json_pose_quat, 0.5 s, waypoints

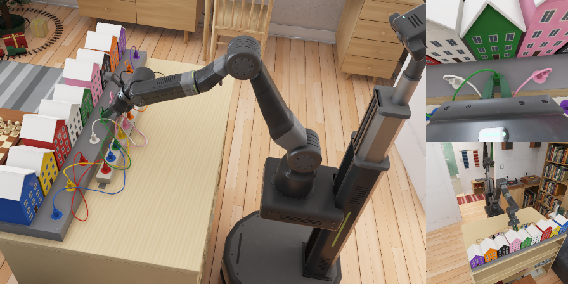R 782 -24 946, 64 1 -76, 1 -100 0, 12. Base. Camera 299 1066 1962, 6 -71 -70, -99 -15 7
{"arm": {"position": [0.782, -0.024, 0.946], "rotation": [0.003, -0.939, -0.006, -0.343], "gripper": 0.012}, "base": [0.000, 0.000, 0.000]}

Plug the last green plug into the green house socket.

{"arm": {"position": [0.781, -0.024, 0.927], "gripper": 0.000}}
